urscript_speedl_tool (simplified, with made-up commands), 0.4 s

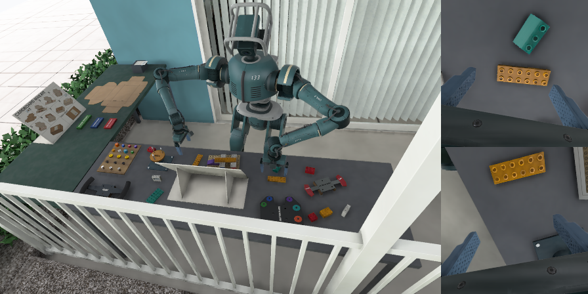R -352 1037 1058, 0 100 0, -33 0 -94, 110. L 147 1070 836, 0 100 1, 95 1 -30, 110. Base. Camera 1129, -9 71 70, 99 13 0

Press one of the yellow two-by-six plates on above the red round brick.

right: speedl(in_tool([0.000, 0.000, 0.000, 0.00, 0.00, 0.00]), a=5)
right: rq_move(1)
left: speedl(in_tool([-0.005, 0.041, 0.037, -0.01, -0.02, -0.26]), a=5)
left: rq_move(0)
set_base([0.000, 0.000, 0.000])
